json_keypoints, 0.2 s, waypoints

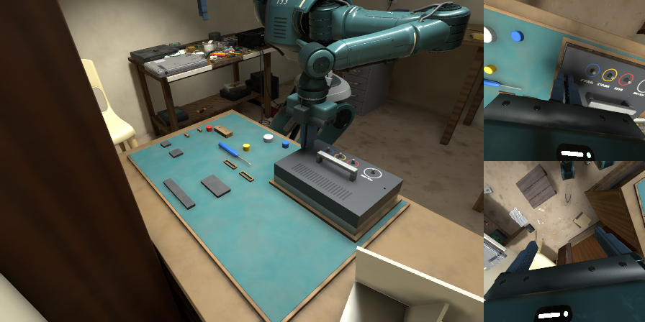R 357 -215 307, 0 0 -100, 0 100 0, 110. L 219 509 89, 1 0 -100, -45 89 0, 6. Base. Camera 501 1058 477, -16 -80 -58, -97 24 -6
{"right": {"points": [357.1, -214.9, 426.6, 357.0, -279.8, 306.6, 357.0, -149.8, 306.6]}, "left": {"points": [217.8, 509.2, 208.6, 213.0, 521.0, 88.5, 224.6, 497.8, 88.6]}, "base": [0.0, 0.0, 0.000]}

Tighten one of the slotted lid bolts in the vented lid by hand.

{"right": {"points": [356.9, -214.8, 427.1, 356.9, -279.8, 307.1, 356.9, -149.8, 307.2]}, "left": {"points": [218.4, 509.3, 209.3, 217.8, 519.1, 89.3, 221.0, 499.3, 89.3]}, "base": [-0.2, 0.0, 0.000]}
